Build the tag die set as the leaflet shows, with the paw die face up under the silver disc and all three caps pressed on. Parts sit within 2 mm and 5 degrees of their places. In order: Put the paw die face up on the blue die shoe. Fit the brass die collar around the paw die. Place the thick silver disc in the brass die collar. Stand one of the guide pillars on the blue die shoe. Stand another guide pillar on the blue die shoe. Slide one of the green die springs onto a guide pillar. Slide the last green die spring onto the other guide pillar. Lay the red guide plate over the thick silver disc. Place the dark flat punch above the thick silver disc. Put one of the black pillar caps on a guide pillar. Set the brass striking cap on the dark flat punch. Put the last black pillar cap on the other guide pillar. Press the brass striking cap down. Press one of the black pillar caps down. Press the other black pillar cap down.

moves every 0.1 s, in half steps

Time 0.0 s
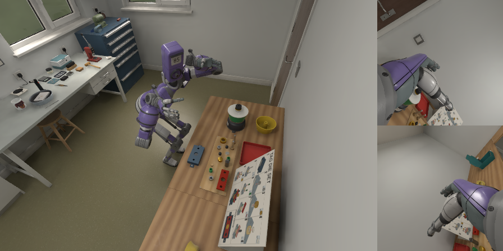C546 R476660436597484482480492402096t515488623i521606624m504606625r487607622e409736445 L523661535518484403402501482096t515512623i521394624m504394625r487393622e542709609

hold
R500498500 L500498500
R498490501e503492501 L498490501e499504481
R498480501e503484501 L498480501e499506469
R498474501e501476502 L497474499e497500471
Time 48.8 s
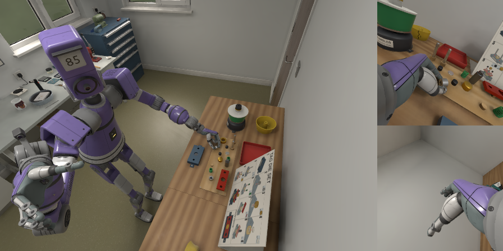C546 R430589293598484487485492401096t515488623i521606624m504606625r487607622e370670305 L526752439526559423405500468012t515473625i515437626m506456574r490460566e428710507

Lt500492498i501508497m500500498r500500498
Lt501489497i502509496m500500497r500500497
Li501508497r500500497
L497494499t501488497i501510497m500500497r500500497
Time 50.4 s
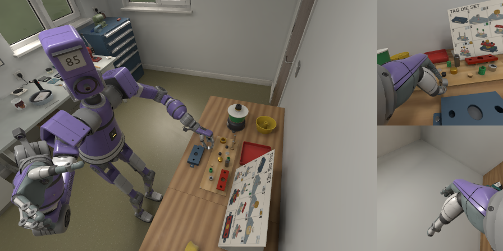C546 R430589293598484487485492401096t515488623i521606624m504606625r487607622e370670305 L514745434519587455405528514011t515472624i515437625m506455563r490457555e433699516

L481494489527520489500
L481494489527520489500
L479492487528520488500
L479494487528520488500
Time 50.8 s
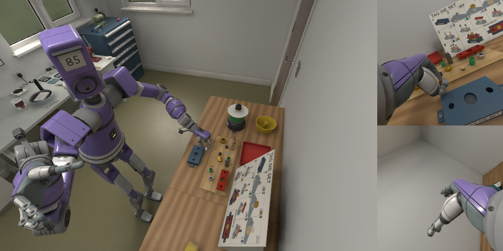C546 R430589293598484486485492401096t515488623i521606624m504606625r487607622e370670305 L510744432521593471411531534011t515472624i515437625m506455563r490457555e436696517

L481494489528520488500
L479494490528520488500
L478494488528520488500
L478496488528520488500
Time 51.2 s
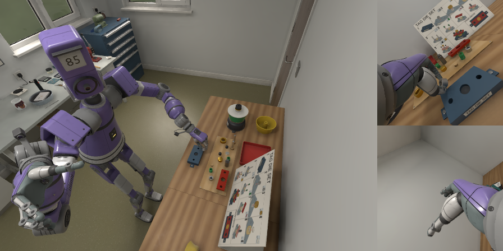C546 R430589293598484486485492401096t515488623i521606624m504606625r487607622e370670305 L505743430527595488421529554011t515472624i515437625m506455563r490457555e439694516

L478496488528520491500
L479496487528520491500
L478496488528522488500
L478496488528522488500
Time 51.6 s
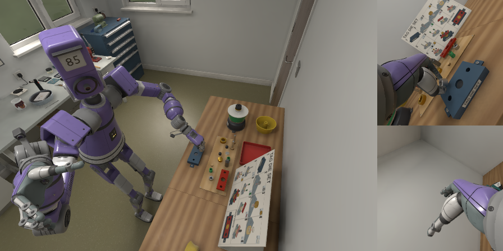C546 R430589293598484486485492401096t515488623i521606624m504606625r487607622e370670305 L501742428535594504433522571011t515472624i515437625m506455563r490457555e441693515

L478498488528520488500e517494489
L475500488528520488500e515496487
L476500490528520488500e512498485
L476500490527520489500
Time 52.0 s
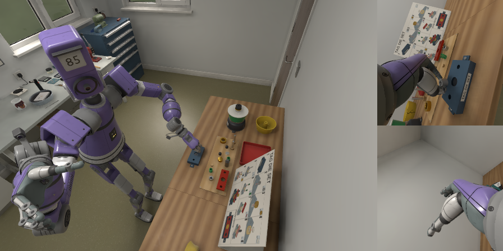C546 R430589293598483486485492401096t515488623i521606624m504606625r487607622e370670305 L496742427545588517446511584011t515472624i515437625m506455563r490457555e444692512

L478504488527518489500
L482510491523516492500
L487512495517512493500
L492512496509508496500
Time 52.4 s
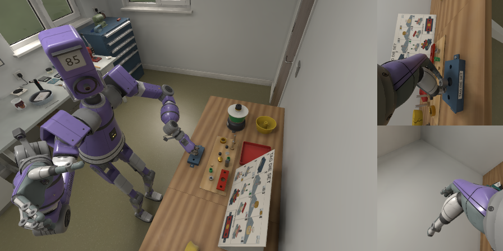C546 R430589293598484487485493401096t515488623i521606624m504606625r487607622e370670305 L493743425552581525456501590011t515472624i515437625m506455563r490457555e446693509

hold
L500502500502500499500
hold
hold
hold
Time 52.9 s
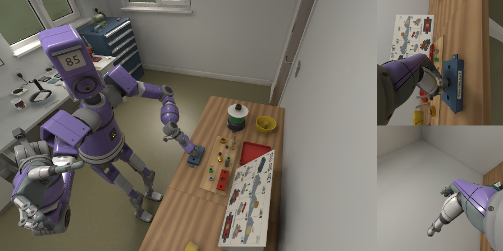C546 R430589293598484487485492401096t515488623i521606624m504606625r487607622e370670305 L493744425553581526456500590011t515472624i515437625m506455563r490457555e446694508

L500504500
L502510499
L501512497
L499510498
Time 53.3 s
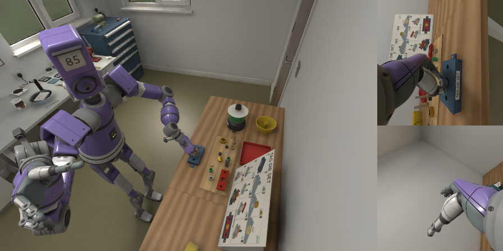C546 R430589293598484487485492401096t515488623i521606624m504606625r487607622e370670305 L493746425553581526456500590011t515472624i515437625m506455563r490457555e445695508

L500510500
L500510500
hold
hold
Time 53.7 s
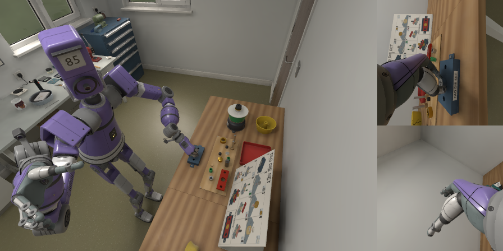C546 R430589292598484486485492401096t515488623i521606624m504606625r487607622e370670305 L493747425553581526456500590010t515472624i515437625m506455563r490457555e445695507

hold
hold
L500502500t501495499i501506499
Lt500501500i500501500
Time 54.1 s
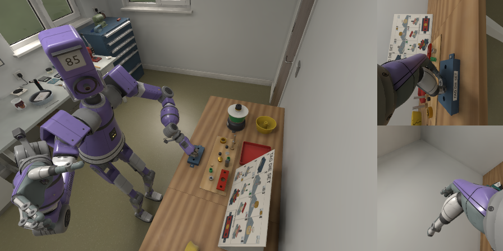C546 R430589293598483487485492401096t515488623i521606624m504606625r487607622e370670305 L493747425553581526456500590011t515472624i515437626m506455563r490457555e445696507

Li500499500
Lt500502500i500498500
Lt500502500i500498500
Lt500503500i500497500
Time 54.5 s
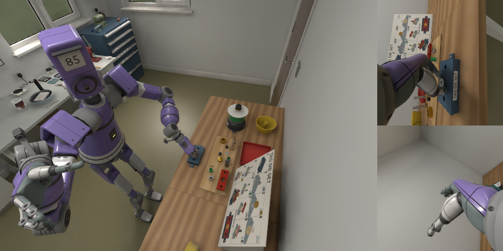C546 R430589293598484487485492401096t515488623i521606624m504606625r487607622e370670305 L493747425553581526456500590014t515474624i515435625m506455563r490457555e445696507

Lt500506500i500492500m500502503r500502504
Lt500506500i500491500m500501504r500501505
Lt501505500i500492500m500501507r500501505
L503496501498500501500t501505500i501492500m500500506r500501506
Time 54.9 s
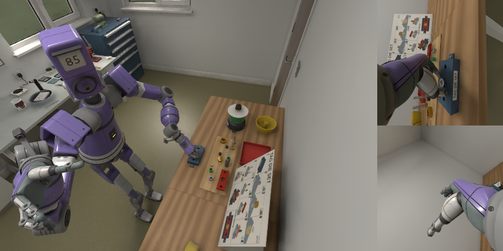C546 R430589293598484487485492401096t515488623i521606624m504606625r487607622e370670305 L493748425553581526456500590023t515480624i515427625m506457569r490458561e445696507

L509484506494496502500t501510500i501488499m500500506r500501505
L516474513486490505500m500500504r500501504
L523476520480484509500t500503500i500497500
L528486524475480510500i499502501
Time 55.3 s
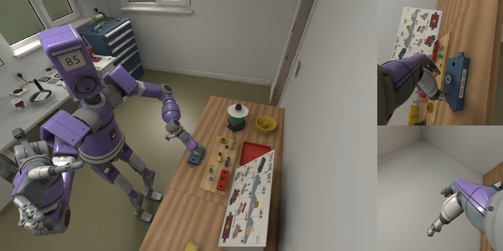C546 R430589293598483487485492401096t515488623i521606624m504606625r487607622e370670305 L496743428547586520448508585036t515488624i516417625m506457574r490460566e445693511

L531492525473480511500
L531494525473480511500
L531496528472478509500
L528500527472478509500e490490521
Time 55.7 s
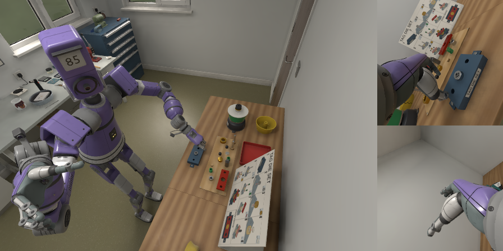C546 R430589293598484487485492401096t515488623i521606624m504606625r487607622e370670305 L502743433538592508435520573034t515487624i515419625m506457574r490460566e442691516

L528498524473478511500
L528500524472478512500
L528502524471478510500
L526502524472480509500
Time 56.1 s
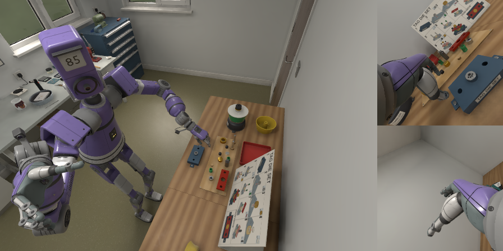C546 R430589293598484487485492401096t515488623i521606624m504606625r487607622e370670305 L508743437530595494422528556034t515487624i515419625m506457574r490460566e440690519

L525502522473480511500
L526504524473478511500
L526504524473478511500
L526504524472478509500
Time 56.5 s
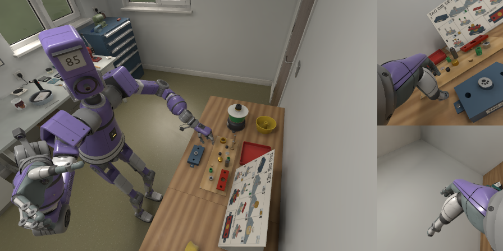C546 R430589293598484487485492401096t515488623i521606624m504606625r487607622e370670305 L514743442524595479412531537034t515487624i515419625m506457574r490460566e437691521

L526502524472478509500
L523504523473480511500
L526504524473478511500
L526504524472478509500
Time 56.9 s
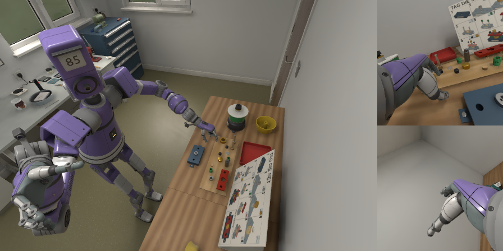C546 R430589293598484487485492401096t515488623i521606624m504606625r487607622e370670305 L519744446522590463406529516034t515487624i515419625m506457574r490460566e435692522

L526504524472478509500
L526504524473478511500
L525506522473480511500
L526506524472480509500
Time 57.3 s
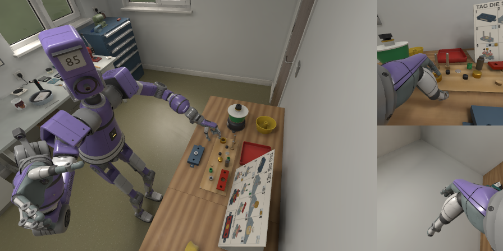C546 R430589293598484487485492401096t515488623i521606624m504606625r487607622e370670305 L524745451522583448403522495034t515487624i515419625m506457574r490460566e433694521

L526504524472478509500
L526504524473478511500
L527506525473478511500
L528506527473478511500
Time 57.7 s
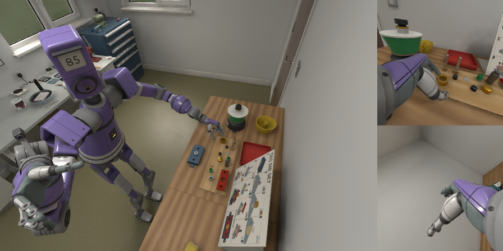C546 R430589293598484487485492401096t515488623i521606624m504606625r487607622e370670305 L530745456525573436404511475034t515487624i515419625m506457574r490460566e433697520

L527506525473480511500e506502494
L525504522477482508500e507500493
L518504517483486507500
L512502511488490503500
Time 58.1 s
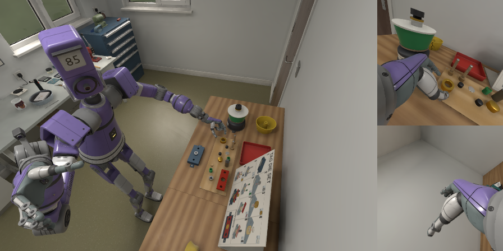C546 R430589293598484486485492401096t515488623i521606624m504606625r487607622e370670305 L535746460529563428407500463034t515487624i515419625m506457574r490460566e434697518

hold
hold
hold
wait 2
L504508488
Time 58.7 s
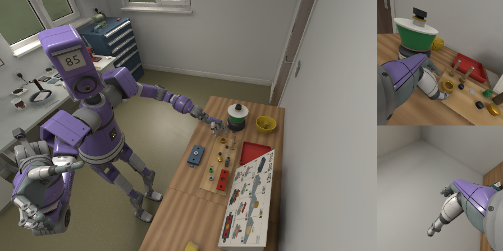C546 R430589293598484487485492401096t515488623i521606624m504606625r487607622e370670305 L536746460530563428407500462034t515487624i515419625m506457574r490460566e434698518

L510516476
L511522471
L511520473
L509516477
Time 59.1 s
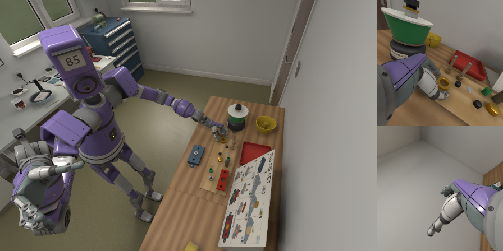C546 R430589293598484486485492401096t515488623i521606624m504606625r487607622e370670305 L538750454530563428407500462034t515487624i515419625m506457574r490460566e436701512

L507512486
L503508493
hold
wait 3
Lt499495500i500505500
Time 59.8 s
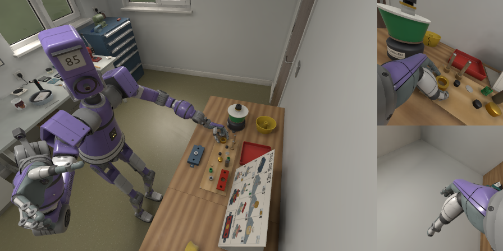C546 R430589293598484486485492401096t515488623i521606624m504606625r487607622e370670305 L539752453530563428407500462033t515487624i515420625m506457574r490460566e436702509

hold
Lt500496500i500505500
Lt500496500i500505500
Li500506500
Lt500496500i500506500
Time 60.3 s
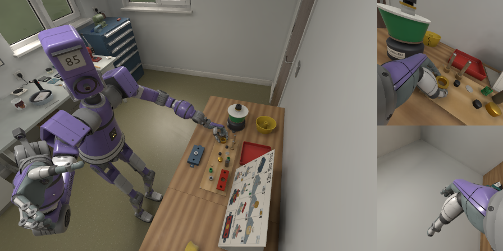C546 R430589293598484487485492401096t515488623i521606624m504606625r487607622e370670305 L539752453530563428407500462024t515481624i515427626m506457574r490460566e436702509

Lt500501500i500502500
Lt501496500i501505499
Lt501491499i501509498m500500497r500500497
Lt501489498i501510498
L494492494t500488498i501511498m500500497r500500497
